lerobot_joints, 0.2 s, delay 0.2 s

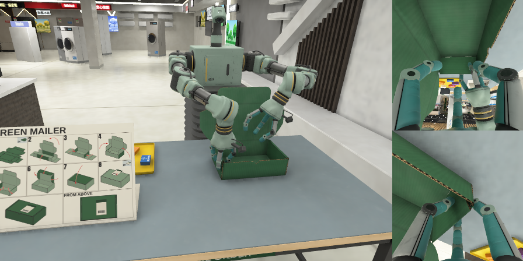R joints 87 9 -103 39 -105 104 -94, 622 -116 60, -17 7 -98, 0 -100 -7, 32, tips 0 -16 151, 15 17 151, -30 17 147. L joints 84 23 -80 73 -101 90 45, 581 26 160, -7 -51 -86, 90 35 -27, 68, tips 0 42 146, 37 -21 147, -37 -21 147. Torso joints 325. Base. Camera 1437 -387 553, -90 18 -39, 19 98 2
{"right_j1.pos": 87.0, "right_j2.pos": 8.6, "right_j3.pos": -103.1, "right_j4.pos": 38.6, "right_j5.pos": -105.2, "right_j6.pos": 103.6, "right_j7.pos": -94.3, "right_grip.pos": 23, "right_thumb_x.pos": 0.0, "right_thumb_y.pos": -15.7, "right_thumb_z.pos": 150.5, "right_index_x.pos": 14.8, "right_index_y.pos": 16.9, "right_index_z.pos": 151.4, "right_middle_x.pos": -29.6, "right_middle_y.pos": 16.9, "right_middle_z.pos": 146.9, "left_j1.pos": 84.4, "left_j2.pos": 23.4, "left_j3.pos": -79.6, "left_j4.pos": 73.2, "left_j5.pos": -101.1, "left_j6.pos": 90.4, "left_j7.pos": 45.5, "left_grip.pos": 48, "left_thumb_x.pos": 0.0, "left_thumb_y.pos": 42.0, "left_thumb_z.pos": 146.4, "left_index_x.pos": 36.7, "left_index_y.pos": -21.3, "left_index_z.pos": 147.0, "left_middle_x.pos": -36.8, "left_middle_y.pos": -21.0, "left_middle_z.pos": 146.9, "t1.pos": 325.2, "forward.pos": 0.0, "left.pos": 0.0, "turn_left.pos": 0.0}

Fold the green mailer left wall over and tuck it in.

{"right_j1.pos": 86.8, "right_j2.pos": 8.6, "right_j3.pos": -103.1, "right_j4.pos": 38.7, "right_j5.pos": -105.2, "right_j6.pos": 103.5, "right_j7.pos": -94.3, "right_grip.pos": 5, "right_thumb_x.pos": 0.0, "right_thumb_y.pos": 13.3, "right_thumb_z.pos": 133.8, "right_index_x.pos": -15.7, "right_index_y.pos": -9.6, "right_index_z.pos": 127.3, "right_middle_x.pos": -4.7, "right_middle_y.pos": 2.4, "right_middle_z.pos": 135.6, "left_j1.pos": 84.4, "left_j2.pos": 23.3, "left_j3.pos": -79.6, "left_j4.pos": 73.2, "left_j5.pos": -101.1, "left_j6.pos": 90.4, "left_j7.pos": 45.5, "left_grip.pos": 48, "left_thumb_x.pos": 0.0, "left_thumb_y.pos": 42.1, "left_thumb_z.pos": 146.4, "left_index_x.pos": 36.9, "left_index_y.pos": -21.5, "left_index_z.pos": 147.0, "left_middle_x.pos": -36.7, "left_middle_y.pos": -21.3, "left_middle_z.pos": 147.0, "t1.pos": 325.2, "forward.pos": 0.0, "left.pos": 0.0, "turn_left.pos": 0.0}
